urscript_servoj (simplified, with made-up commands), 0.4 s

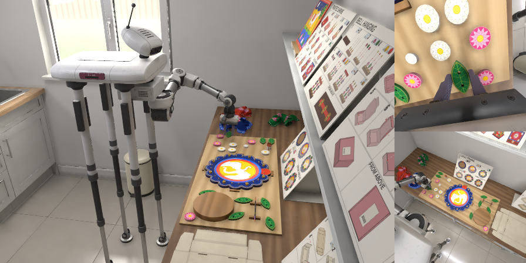R joints -93 107 105 114 -100 -70 76, 592 280 67, 0 0 -100, -100 5 0, 39. Torso joints 649. Base. Camera 785 -1657 1005, -18 88 -43, 98 19 -2
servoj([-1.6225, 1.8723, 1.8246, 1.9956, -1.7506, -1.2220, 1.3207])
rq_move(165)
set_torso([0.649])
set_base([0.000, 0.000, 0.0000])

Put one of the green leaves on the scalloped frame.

servoj([-1.5509, 1.8957, 1.7823, 2.1891, -1.7265, -1.2165, 1.3192])
rq_move(179)
set_torso([0.647])
